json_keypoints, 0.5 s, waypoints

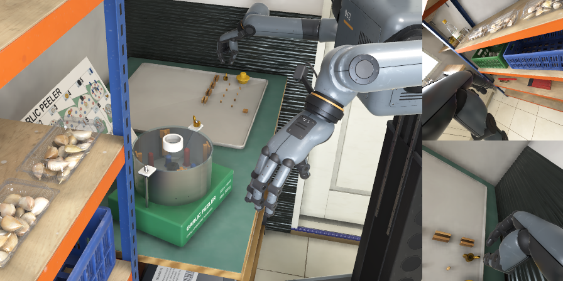R 275 -723 79, 0 0 -100, 69 -72 0, 4, tips 17 32 124, 25 61 125, 6 44 75, -13 40 67. L 427 431 384, -1 -1 -100, -87 -50 1, 96, tips 17 13 122, 29 -106 123, 6 -107 125, -18 -107 121. Base. Camera 690 1153 958, -16 -83 -54, -98 17 3
{"right": {"points": [275.2, -723.6, 199.0, 267.0, -714.6, 79.1, 283.6, -731.9, 79.0], "thumb": [16.6, 31.7, 123.6], "index": [24.7, 60.7, 124.7], "middle": [5.6, 43.8, 75.2], "ring": [-13.1, 40.1, 66.9]}, "left": {"points": [427.7, 431.3, 504.2, 376.8, 401.8, 384.7, 477.4, 459.6, 383.8], "thumb": [16.9, 12.6, 122.0], "index": [29.1, -106.0, 123.5], "middle": [5.6, -106.9, 124.6], "ring": [-18.0, -107.0, 121.0]}, "base": [0.0, 0.0, 0.000]}

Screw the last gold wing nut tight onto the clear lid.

{"right": {"points": [276.1, -724.7, 147.8, 267.8, -715.6, 27.8, 284.6, -733.1, 27.8], "thumb": [16.9, 31.4, 123.8], "index": [25.1, 60.7, 124.9], "middle": [5.6, 43.9, 75.4], "ring": [-13.1, 40.1, 67.0]}, "left": {"points": [428.0, 431.4, 504.2, 376.9, 401.9, 384.6, 477.6, 459.6, 383.7]}}
